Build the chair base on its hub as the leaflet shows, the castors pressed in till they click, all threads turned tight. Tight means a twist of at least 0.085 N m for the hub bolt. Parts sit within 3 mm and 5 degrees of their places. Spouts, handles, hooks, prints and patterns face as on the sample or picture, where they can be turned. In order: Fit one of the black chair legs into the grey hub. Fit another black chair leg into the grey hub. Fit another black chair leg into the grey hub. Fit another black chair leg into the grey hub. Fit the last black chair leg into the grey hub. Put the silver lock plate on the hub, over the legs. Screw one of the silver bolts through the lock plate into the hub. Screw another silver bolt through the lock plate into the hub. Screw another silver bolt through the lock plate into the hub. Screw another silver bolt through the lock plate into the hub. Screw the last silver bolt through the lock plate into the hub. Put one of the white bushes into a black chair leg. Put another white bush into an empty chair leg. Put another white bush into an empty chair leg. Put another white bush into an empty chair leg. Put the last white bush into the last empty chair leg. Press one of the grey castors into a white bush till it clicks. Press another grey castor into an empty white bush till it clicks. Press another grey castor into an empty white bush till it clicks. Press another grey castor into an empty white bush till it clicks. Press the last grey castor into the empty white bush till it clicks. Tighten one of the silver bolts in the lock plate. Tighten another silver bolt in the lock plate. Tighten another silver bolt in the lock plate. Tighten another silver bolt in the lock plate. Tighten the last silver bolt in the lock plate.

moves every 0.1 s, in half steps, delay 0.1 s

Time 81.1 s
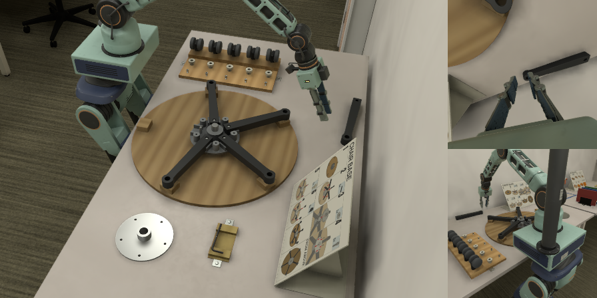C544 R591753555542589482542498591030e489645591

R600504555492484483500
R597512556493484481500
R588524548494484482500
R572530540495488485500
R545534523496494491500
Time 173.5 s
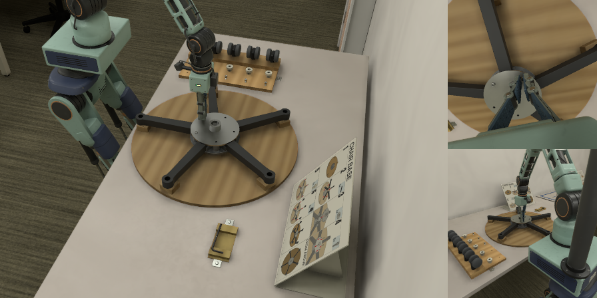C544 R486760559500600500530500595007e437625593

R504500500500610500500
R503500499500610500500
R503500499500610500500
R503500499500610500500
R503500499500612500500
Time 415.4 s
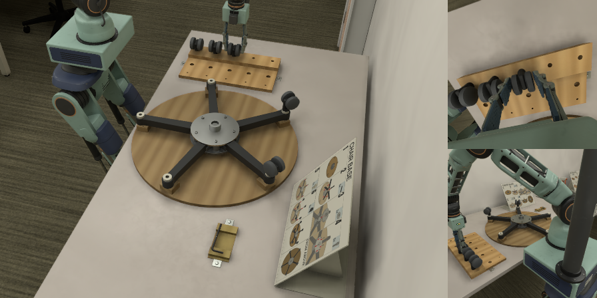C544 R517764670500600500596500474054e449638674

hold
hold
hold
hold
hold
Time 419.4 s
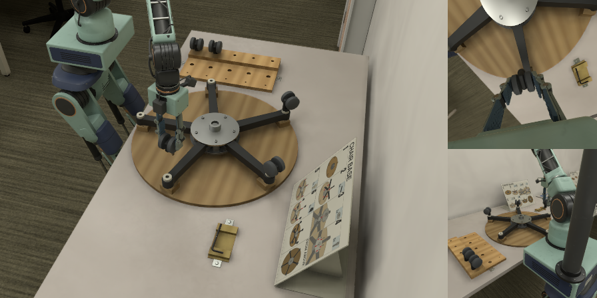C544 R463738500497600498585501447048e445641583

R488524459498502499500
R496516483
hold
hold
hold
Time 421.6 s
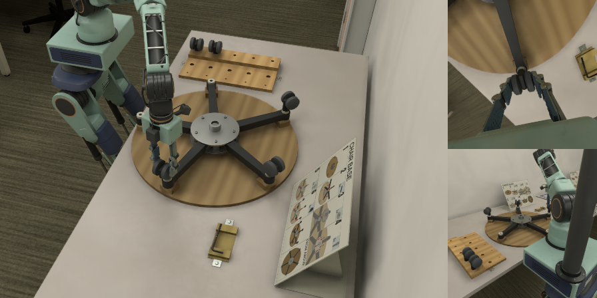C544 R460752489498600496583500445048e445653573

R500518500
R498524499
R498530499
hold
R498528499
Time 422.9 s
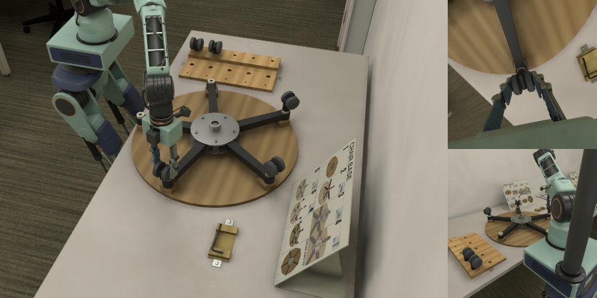C544 R460753489498600496583500445048e445654573

hold
R500500500500500500515
hold
hold
hold
R500496500
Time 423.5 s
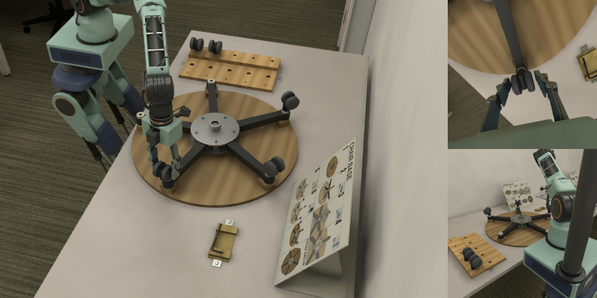C544 R460753489498600497583500445063e445654573

R500482500
R500462500
R500444504
R505440522500498500500
R513454562500496500500
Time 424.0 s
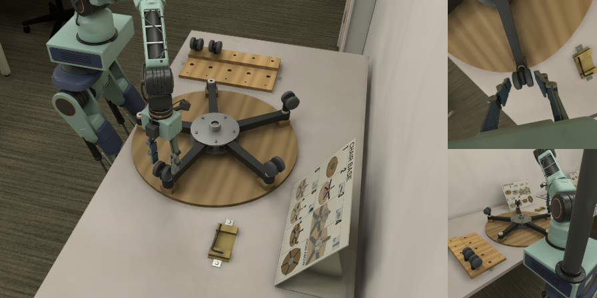C544 R460746489498600496584500445063e444650574

R521470595500496500500
R524484612500496500500
R525494615502494501500
R522498615502494501500
R523500614503494499500e498456579
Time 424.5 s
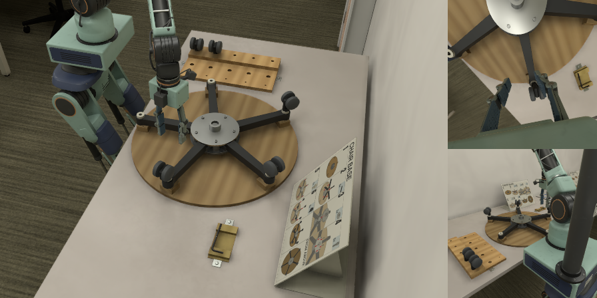C544 R465738514499600496586499449063e445632594

R524500616503494499500
R525500615503494502500
R524500616503496502500
R525500615502496501500
R523500614502494501500
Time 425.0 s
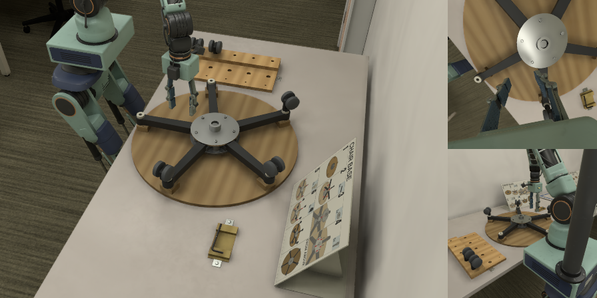C544 R471738546499600497588499453063e442621616

R524500616503494499500
R525500615503494499500
R525500615503494499500
R523500614502494501500
R522500615502494501500
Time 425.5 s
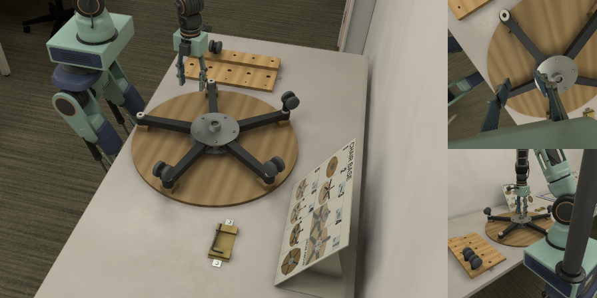C544 R478738577500600497591499458063e434614632

R523500614503494499500
R525500615503494499500
R525500615503494499500
R524500616503494499500e484500544
R523500614502496501500e487502544
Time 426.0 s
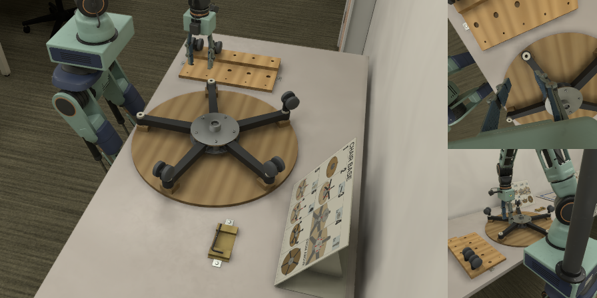C544 R485738609500600498593499463063e427611644

R523500614502494501500e490504539
R525500615503494499500
R525500615503494499500
R523500614503494499500
R523504614503494499500
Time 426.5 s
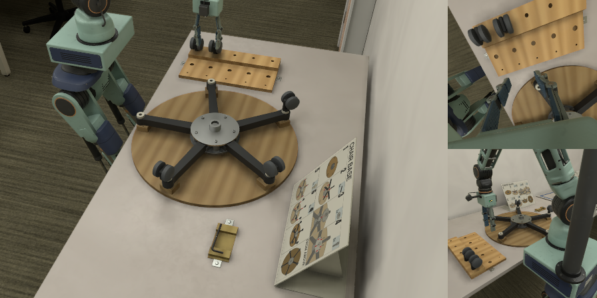C544 R491738641500600499595500468063e425612655

R525512615503494499500
R523524606
R518542592501496498500
R514552568501496498500
R508548536
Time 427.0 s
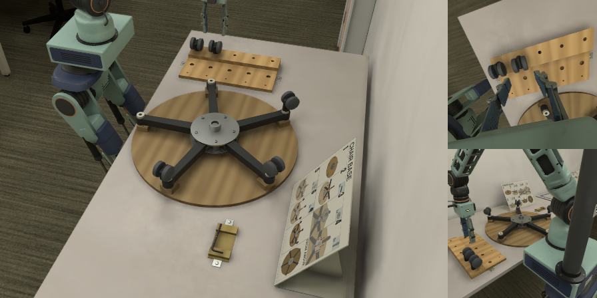C544 R497744670500600499596500473063e428619668

R504534512
R502516501
hold
R500500500
R500500500
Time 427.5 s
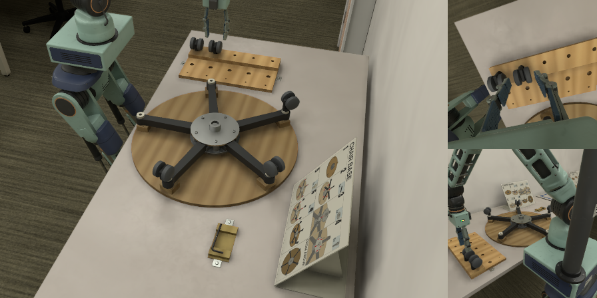C544 R498751675500600500596500474063e432623672

hold
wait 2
R500514500500500500494
R498530499
R498544499
R500546500
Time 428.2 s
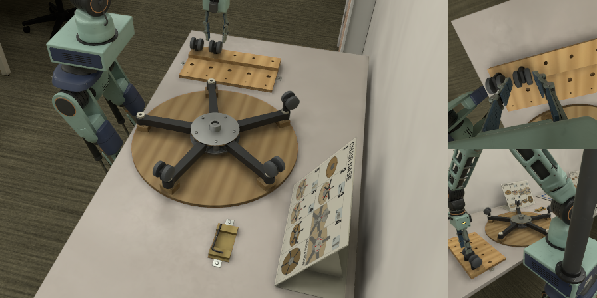C544 R498756675501600500596499474057e433624673

R498540499
R498530499
hold
R500504500
hold
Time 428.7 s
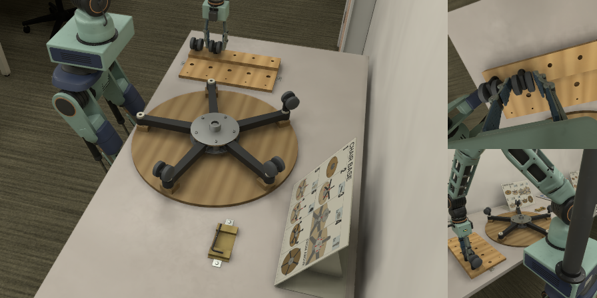C544 R498764675501600500596499474057e438629674

R500500500500500500473
hold
hold
hold
hold
hold
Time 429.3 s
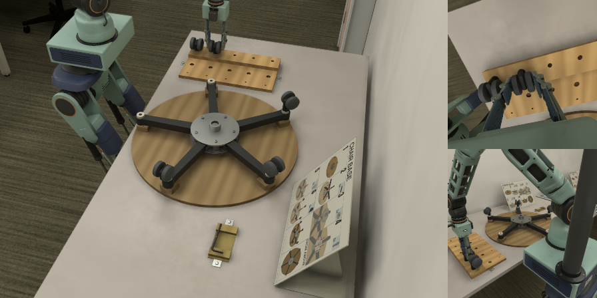C544 R498764675501600500596499474048e438629674

hold
hold
R500484500
R500466500
R500450500
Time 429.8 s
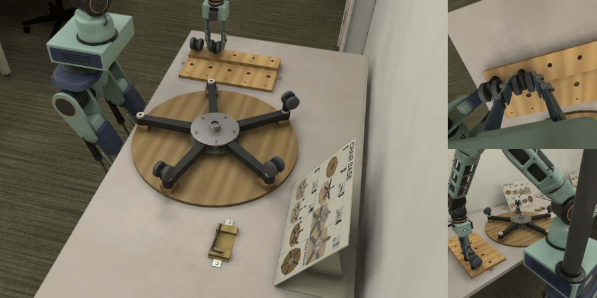C544 R498762675501600500596499474048e437628674

R498436496
R493420484500506500500
R483412466499512502500
R473428438499522502500e453458466
R463452416499532502500
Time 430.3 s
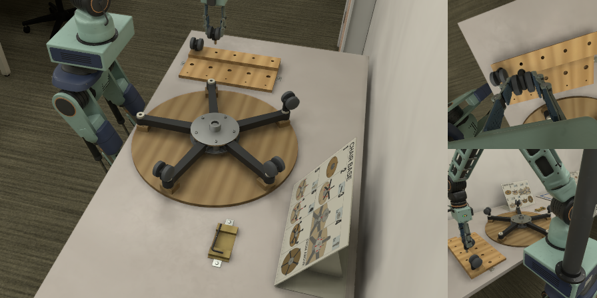C544 R496744671501600500595499469048e427618668

R454476403499536502500
R453492398499538502500
R450500396497540501500
R448502394496540502500
R446500398498538503500
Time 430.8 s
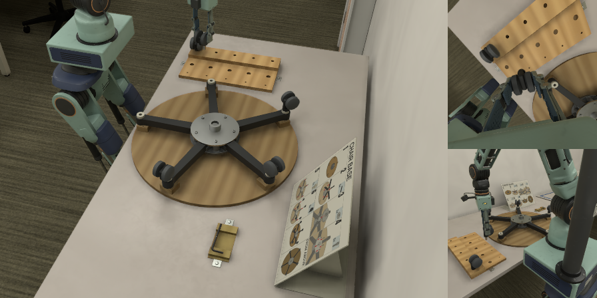C544 R484737645501600500579499439048e418610656

R446500398499538502500
R445500400497540501500
R441500402496540502500
R440500404498538503500
R440500404499538502500
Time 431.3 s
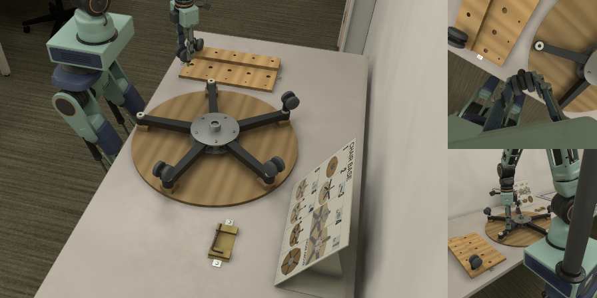C544 R469737617499600499552500414048e413606645

R440500404497540501500e498498480
R438500403496540502500e507502485
R436500406498540503500e515504483
R434500405498542503500
R433500407499540502500
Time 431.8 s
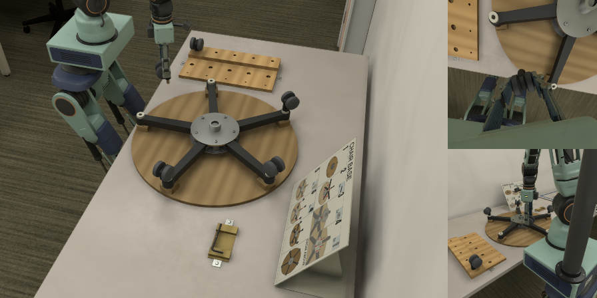C544 R452737591498600500516500401048e412605638

R435502408499540502500
R436508413498538503500
R444514423498534503500
R460522447499524502500
R479526470497512501500
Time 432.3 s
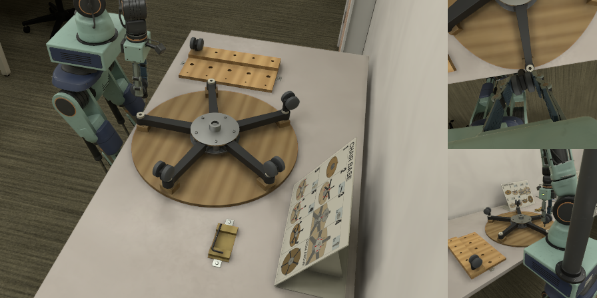C544 R434739567497600501480501402048e423609629

R491518487497504501500
hold
hold
hold
R502500501
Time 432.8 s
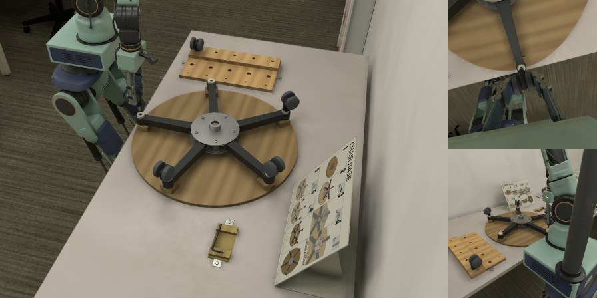C544 R431743563496600501474500403048e428611625

hold
R500500500
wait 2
R500510500499500502500
R500520500
R500522500
R498516499
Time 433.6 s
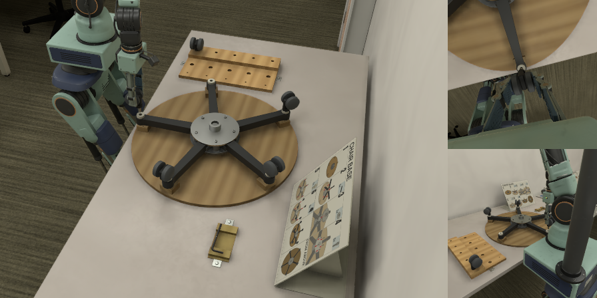C544 R431745563496600500474499403048e430612624

R500514500
R500512500
hold
R500502500
hold
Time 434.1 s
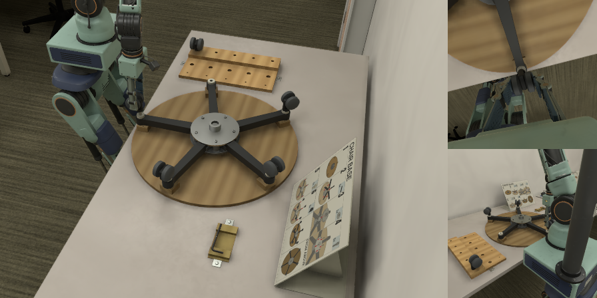C544 R431749563496600500474499403048e432614622

hold
R500510500
R500520500
R500522500
R500520500
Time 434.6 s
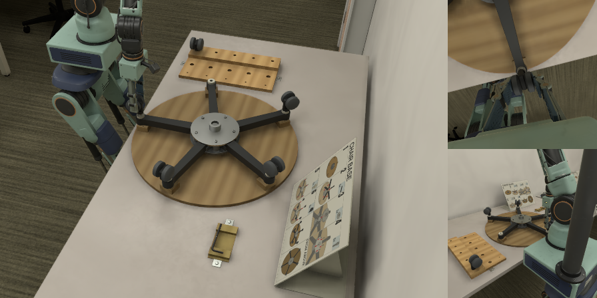C544 R431752563495600500474499403048e434615621

R500518500
R498516499
R500516500
hold
R500510500
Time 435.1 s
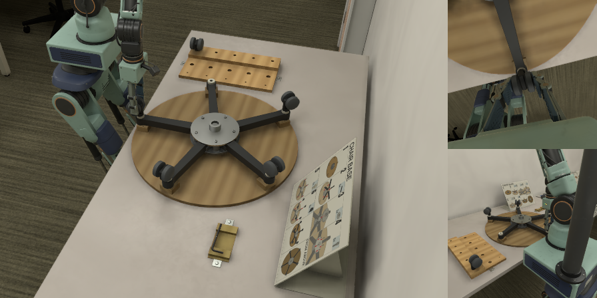C544 R431753563496600500474499403048e435616618

R500504500
hold
hold
R500500500500500500500
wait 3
R500500500500500500515
hold
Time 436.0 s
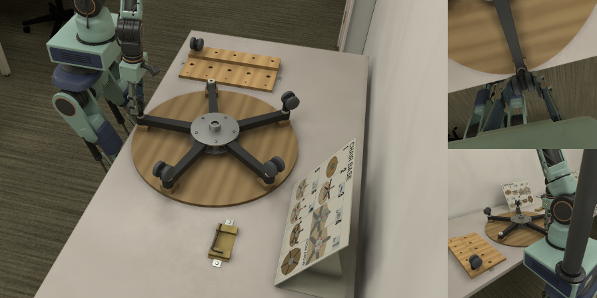C544 R431753563496600500474499403048e435616619

hold
hold
hold
R500488500
R500470500499500502500
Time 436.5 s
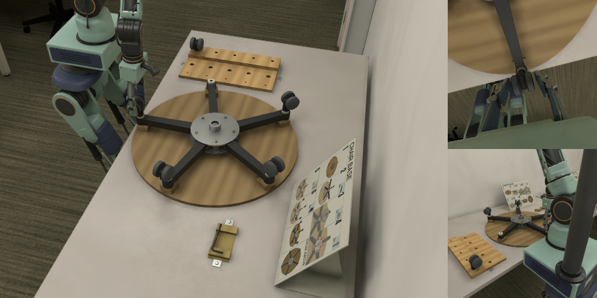C544 R431753563496600500474499403063e435616619

R501450503
R506436509500496500500
R525446535500484500500
R550464567500468500500
R566482591500458500500
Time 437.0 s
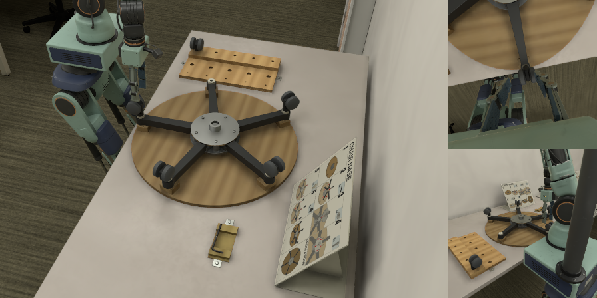C544 R435740569496600499482499402063e425609629

R568494599500456500500
R567500601503456499500
R564500601503456499500
R560500604502456497500
R557500609502458497500
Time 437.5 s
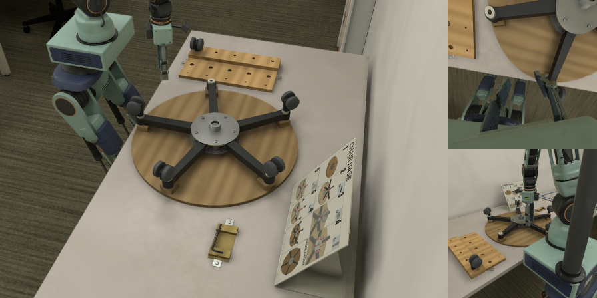C544 R453738596497600498524498403063e413605640

R553500611504458498500
R551500612503458499500
R546500611503458499500
R543500612504458498500
R540500617504458498500
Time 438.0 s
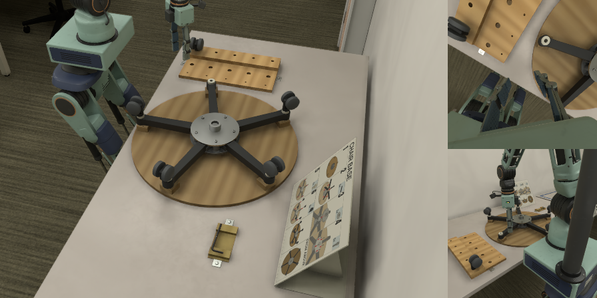C544 R467738626498600497560499420063e409605646

R536500617504458498500
R532500619503458499500
R527500618504460500500
R525504619504458500500
R521508617504458498500
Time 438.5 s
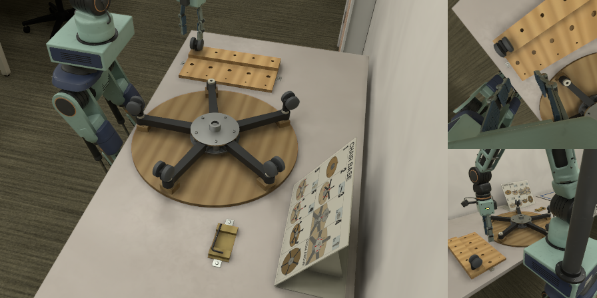C544 R475738658499600498586500449063e411608656

R517528605504464498500
R512552583503472499500e531534557
R509558550503482499500e531532548
R503548521
R501526503
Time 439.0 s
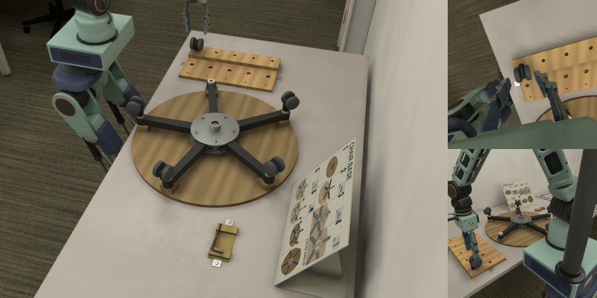C544 R478749680500600499597499474063e417615670

R501510498
hold
R500502500502500501500
hold
hold
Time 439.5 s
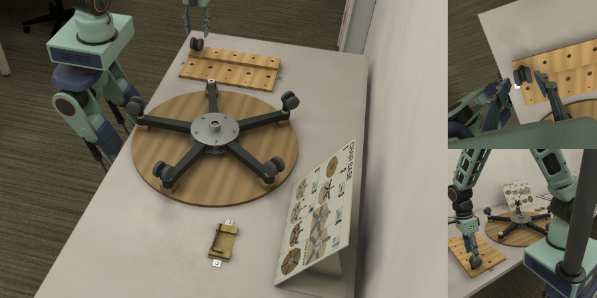C544 R478751680500600500596500474063e419617672

hold
R500514500500500500494
R500530500
R501542498
R498544499500498500500
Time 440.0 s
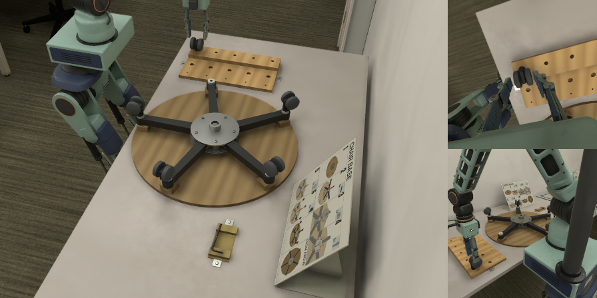C544 R479756680500600500596500474057e421618673

R498538499
R499530502
R500516500
hold
hold
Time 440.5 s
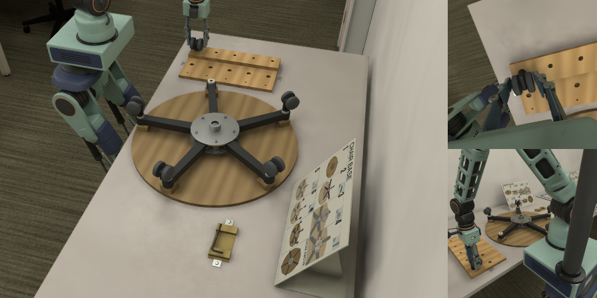C544 R478764680500600500597500475057e427623676

R500498500500500500473
hold
hold
hold
hold
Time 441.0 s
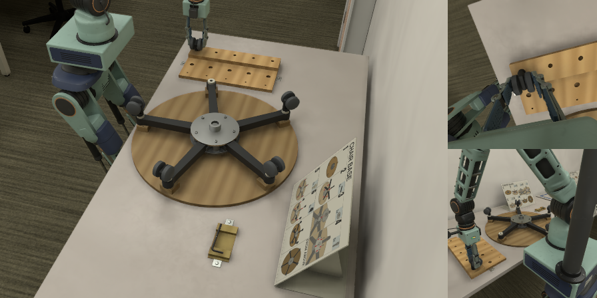C544 R478763680500600500597500475048e427622676

hold
hold
hold
R500484500
R500464500
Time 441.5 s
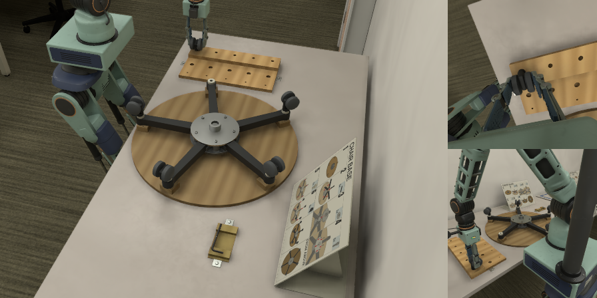C544 R478763680500600500597500475048e427622676

R501446498500498500500
R501434494500492500500
R505428480500470500500
R508428465500448500500
R510444457499438502500
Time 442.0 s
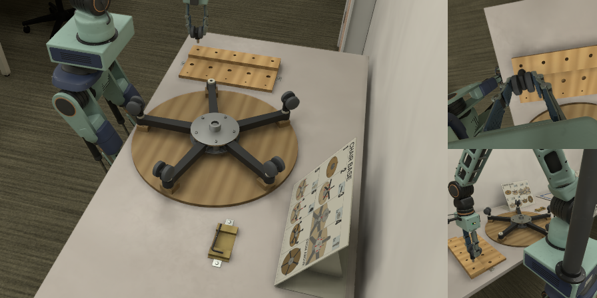C544 R479747677500600501600500490048e419615668

R510464454497434501500
R510478454497432501500
R510484454500432500500
R510488454500432500500
R510490454498432499500
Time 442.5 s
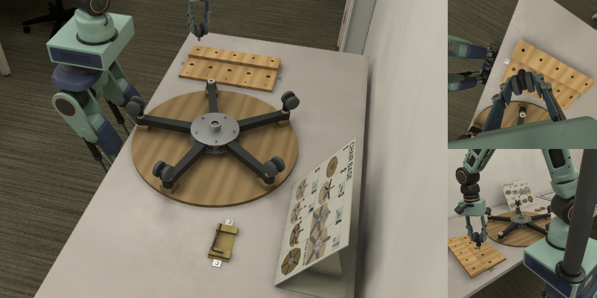C544 R482738665500600500586500551048e417610656

R510494454498432499500
R511496453498430499500
R511498453500432500500
R511500455499432502500
R510500457498430499500
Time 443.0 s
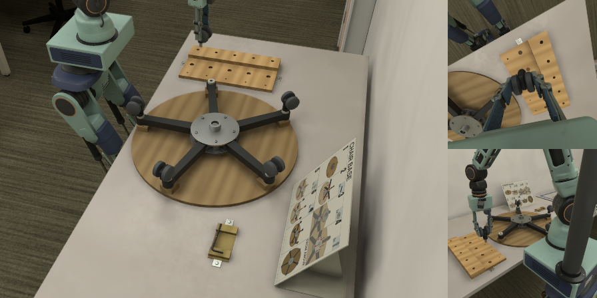C544 R485737652501600500538500593048e418608648

R510500454498430499500
R508498453500432500500
R510500454500432500500
R511500455501432498500e508502484
R511500455501432498500
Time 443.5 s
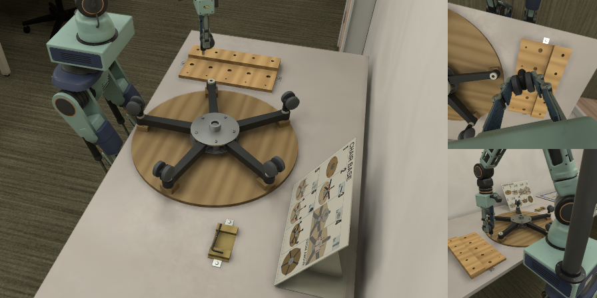C544 R487737640502600500473500596048e421608642

R510500454498432499500
R510502454498432499500
R510502454501430498500
R510504454501430498500
R510506454500432500500
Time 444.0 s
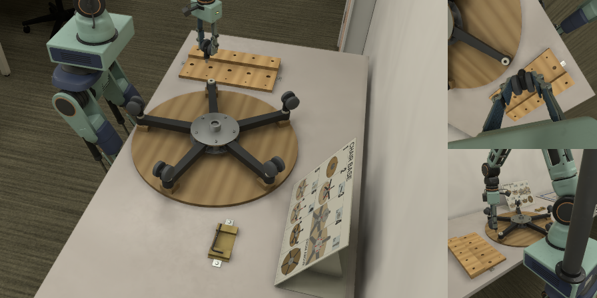C544 R490737627502600502420501560048e423609636

R511508455500432500500
R510508457501434498500
R508512460501440498500
R506516471501454498500
R504518482500470500500
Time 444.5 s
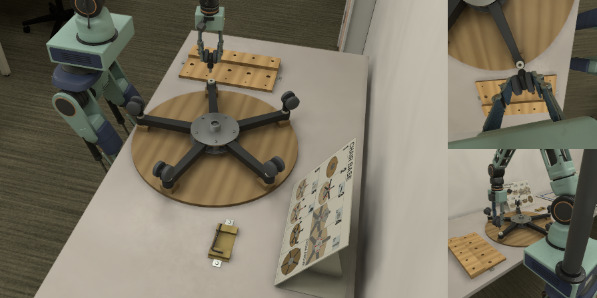C544 R493740615501600504400501505048e428611628

R502512489498486499500
R500504496498496499500
hold
hold
hold
R500500500502500501500
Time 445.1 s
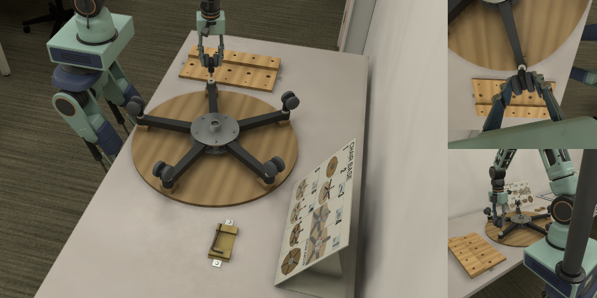C544 R493742614501600503400501495048e430612626

hold
R500500500
hold
hold
R500510500
R500520500499500497500
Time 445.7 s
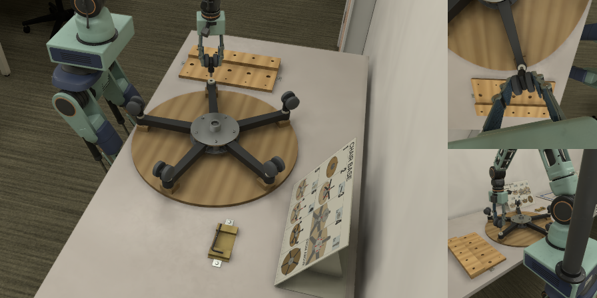C544 R493743614501600504400501495048e431612626

R500522500
R499516502
R499514502
R500512500
R500508500
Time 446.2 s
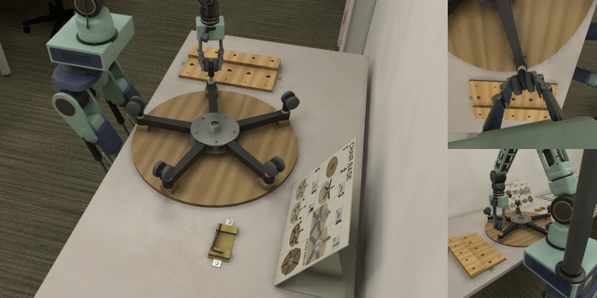C544 R493748614502600504400502495048e433614626

hold
hold
hold
R500506500
R500516500
R500520500
